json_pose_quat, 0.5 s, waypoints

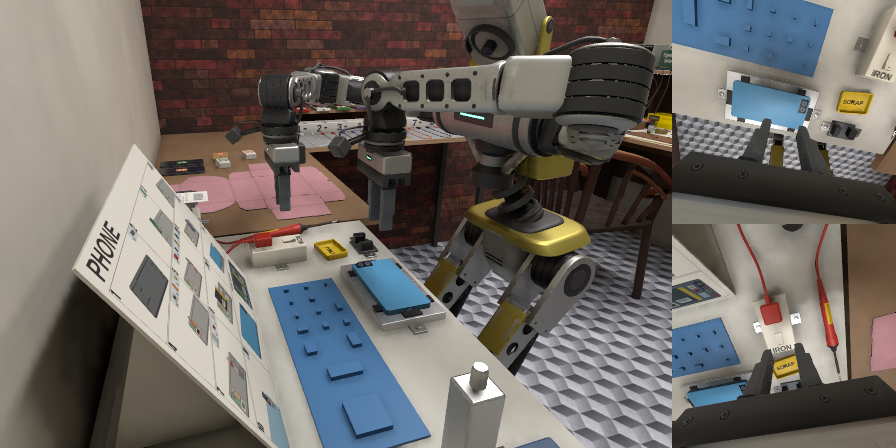R 509 -62 119, 0 0 -100, -11 -99 0, 30. L 394 124 133, 0 0 -100, -11 -99 0, 36. Base. Camera 743 719 409, -38 -84 -39, -91 41 0
{"right": {"position": [0.509, -0.062, 0.119], "rotation": [0.001, 0.998, -0.055, 0.000], "gripper": 0.030}, "left": {"position": [0.394, 0.124, 0.133], "rotation": [0.001, 0.999, -0.053, 0.002], "gripper": 0.036}, "base": [0.000, 0.000, 0.000]}

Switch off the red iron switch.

{"right": {"position": [0.488, -0.079, 0.145], "rotation": [0.001, 0.998, -0.055, -0.002]}}
